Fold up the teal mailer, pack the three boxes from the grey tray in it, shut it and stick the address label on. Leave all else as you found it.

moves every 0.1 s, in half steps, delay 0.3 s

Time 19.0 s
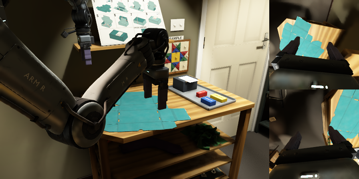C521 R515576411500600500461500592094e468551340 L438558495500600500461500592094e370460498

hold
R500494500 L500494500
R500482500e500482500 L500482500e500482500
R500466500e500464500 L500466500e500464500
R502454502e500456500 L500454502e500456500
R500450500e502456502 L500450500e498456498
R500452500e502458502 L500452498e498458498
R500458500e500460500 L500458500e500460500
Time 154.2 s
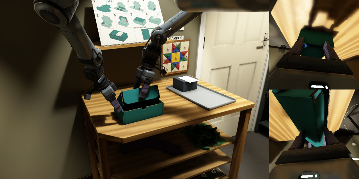C521 R501598479465594494540509409066e581486461 L475609469540590517460500592069e446493400

hold
hold
hold
R508508487495500497520
R511510480491500495500
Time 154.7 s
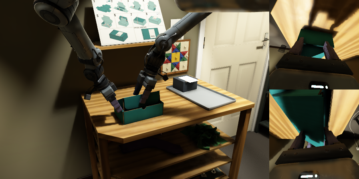C521 R502602478461592502540518410066e583488461 L475609469540590517460500592069e446493400

R511512478489500495500
R508512483489500495500
R505512489489500495500
R501512494487500494500
R503514492487500494500
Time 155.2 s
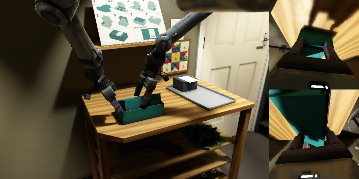C521 R503603475463593499540514409079e584488461 L475609469540590517460500592070e447494400

R503516492487500496500
R503518494489500495500
R501518496491500495500
R502516498494500497500
R502512498
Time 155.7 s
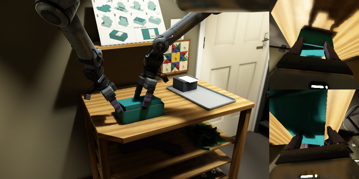C521 R503606474467594489540503408086e579491458 L475609469540590517460501592070e447494400

R502508498
R502506498
R502494498
R504478497e514490510
R516456500
R533446502
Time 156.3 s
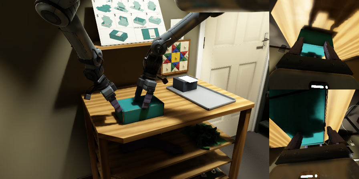C521 R503607474468594487540501408086e578493457 L475609469540590517460501592070e447494400

R537444503
R530450500
R520470499
hold
hold
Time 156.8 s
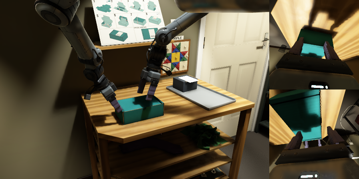C521 R510595475468594487540501408086e590483465 L475609469540590517460501592070e447494400

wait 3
R502502500
hold
R502502498
hold
hold
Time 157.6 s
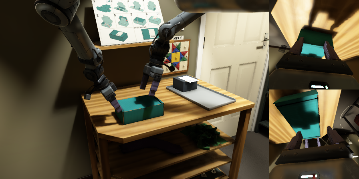C521 R511592475469594487540500408086e591482465 L475609469540590517460501592070e447494400

hold
R524496515508500503460 L493490491
R553490533521502505460 L484466488501504504500
R578484550531504508460e588470520 L482444501505520509500
R589480558538506509460e599464514 L485436510506538515500
R600478565540506511467e617480502 L494438517507552521500e512442529
R604478566542506510500e630500488 L499444520509560523500e520456528
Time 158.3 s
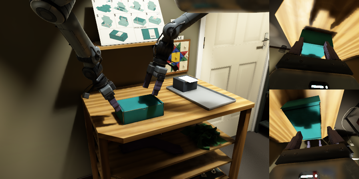C521 R519591480466594497539511409076e603478468 L473604467538591516463499593070e442487399

R606478566542506510500e634514473 L501448522509564523500e524466529
R604476566542506512500e626514464 L499448524510564525500e528462530
R601478571544506512500e613520456 L500446526510564525500e530458530
R597482573546506510500e592526453 L497446525510564525500e526458525
R592488578546506512500e571530456 L497448525510562525500e523462521
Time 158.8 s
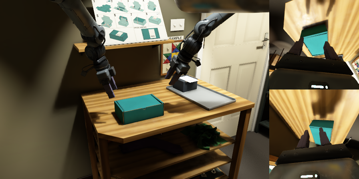C521 R547584498458584535531549419036e638477464 L471588472525597507517488598070e447474407

R588490581548506513500e549538461 L500448526510562525500e523464517
R588492583548506511500 L500446528508564525500e522464515
R584492581548506511500e507544479 L500446528507562523500e518466512
R582490579548506513500e484550486 L499454524507552519500e513468506
R575488574546506512500e470556490 L499464520506540515500
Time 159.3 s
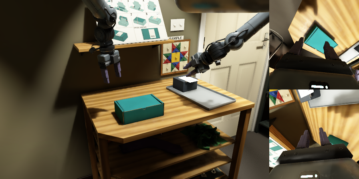C521 R573580519454556568520582446036e656486453 L471573480505600508572491568070e453463412

R560496556536504509500 L499486508503522510500
R542496539525502509500
R519498522515500504500
L500500500500500500500
hold
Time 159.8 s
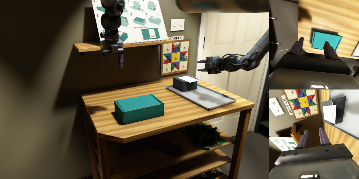C521 R593578537454524586510597478036e652497450 L471563484495599513593500537070e456457414

hold
hold
hold
hold
R498500500
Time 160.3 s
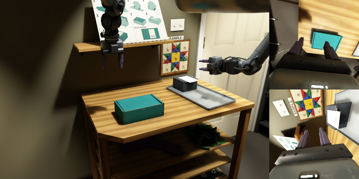C521 R595577539454518587508598485036e650501449 L471563485495599513593500537070e456457414

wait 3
R500504500 L500504500
R500514500e498514500 L500514500e498516498
R500530500e498530502 L500530500e498530498
R500544500e498542500 L500544498e500542500
R500550500e494550499 L502550500e502548502
R500546500e496546499 L500546500e500544500
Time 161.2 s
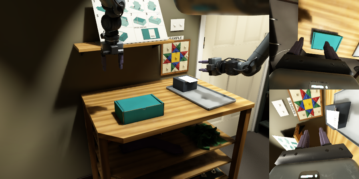C521 R595581539454518587509598484036e649504450 L471567485495599513593500537070e456461414

R500542500e498542498 L500542500e500540500
R500536500e500538500 L500536500e500536500
R500534500e500536502 L500534500e500534500
R502536500e500536502 L500536500e498536500
R500536500e500538500 L500536500e498536500
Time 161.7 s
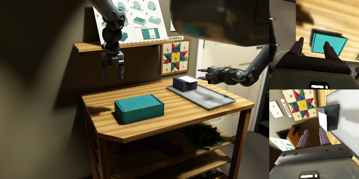C521 R595592540454518587508598484036e648514449 L471578485495599513593500537070e456471414

R500534500e502536500 L500534500e500534500
R500532500e504532501 L500530500e498532498
R500522500e508524503 L500522500e498526498
hold
L500500502
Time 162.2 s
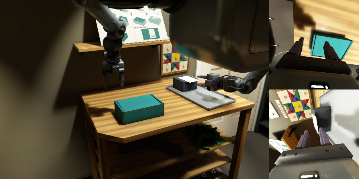C521 R595603540454518587508598484036e649526449 L471589484495599513593500537070e456483414

hold
hold
hold
R494504515
R486508530500502502500
